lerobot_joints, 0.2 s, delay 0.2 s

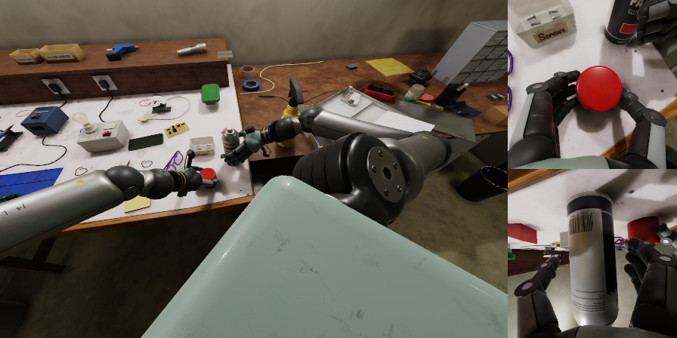R joints 123 124 -135 125 -33 5 -33, 451 -396 80, 75 43 -50, -50 87 -1, 104, tips 0 -62 145, 23 60 147, 0 60 147, -23 60 147. L joints 93 0 -113 96 -28 -12 -164, 462 -249 35, 16 -62 -77, -97 -25 0, 59, tips 0 47 145, 23 -26 147, 0 -30 147, -23 -24 146. Torso joints 666. Camera 97 -63 584, 35 -48 -80, -81 -59 0
{"right_j1.pos": 122.6, "right_j2.pos": 124.2, "right_j3.pos": -134.7, "right_j4.pos": 125.4, "right_j5.pos": -33.1, "right_j6.pos": 5.3, "right_j7.pos": -32.5, "right_grip.pos": 82, "right_thumb_x.pos": 0.0, "right_thumb_y.pos": -61.5, "right_thumb_z.pos": 144.9, "right_index_x.pos": 23.0, "right_index_y.pos": 60.2, "right_index_z.pos": 146.8, "right_middle_x.pos": 0.0, "right_middle_y.pos": 59.7, "right_middle_z.pos": 147.1, "right_ring_x.pos": -23.0, "right_ring_y.pos": 59.7, "right_ring_z.pos": 146.7, "left_j1.pos": 93.3, "left_j2.pos": -0.4, "left_j3.pos": -113.4, "left_j4.pos": 95.6, "left_j5.pos": -28.3, "left_j6.pos": -11.8, "left_j7.pos": -164.0, "left_grip.pos": 47, "left_thumb_x.pos": 0.0, "left_thumb_y.pos": 46.8, "left_thumb_z.pos": 144.9, "left_index_x.pos": 23.0, "left_index_y.pos": -25.9, "left_index_z.pos": 146.9, "left_middle_x.pos": 0.0, "left_middle_y.pos": -29.8, "left_middle_z.pos": 146.5, "left_ring_x.pos": -23.0, "left_ring_y.pos": -24.5, "left_ring_z.pos": 146.3, "t1.pos": 665.9}

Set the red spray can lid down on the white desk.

{"right_j1.pos": 120.1, "right_j2.pos": 126.4, "right_j3.pos": -131.2, "right_j4.pos": 126.1, "right_j5.pos": -34.6, "right_j6.pos": 7.1, "right_j7.pos": -33.2, "right_grip.pos": 83, "right_thumb_x.pos": 0.0, "right_thumb_y.pos": -62.5, "right_thumb_z.pos": 144.7, "right_index_x.pos": 23.0, "right_index_y.pos": 59.9, "right_index_z.pos": 146.8, "right_middle_x.pos": 0.0, "right_middle_y.pos": 60.8, "right_middle_z.pos": 147.0, "right_ring_x.pos": -23.0, "right_ring_y.pos": 60.1, "right_ring_z.pos": 146.6, "left_j1.pos": 93.3, "left_j2.pos": -0.3, "left_j3.pos": -113.5, "left_j4.pos": 95.7, "left_j5.pos": -28.2, "left_j6.pos": -11.9, "left_j7.pos": -164.0, "left_grip.pos": 35, "left_thumb_x.pos": 0.0, "left_thumb_y.pos": 34.8, "left_thumb_z.pos": 143.9, "left_index_x.pos": 23.0, "left_index_y.pos": -18.9, "left_index_z.pos": 144.9, "left_middle_x.pos": 0.0, "left_middle_y.pos": -23.8, "left_middle_z.pos": 145.5, "left_ring_x.pos": -23.0, "left_ring_y.pos": -18.4, "left_ring_z.pos": 145.3, "t1.pos": 665.9}
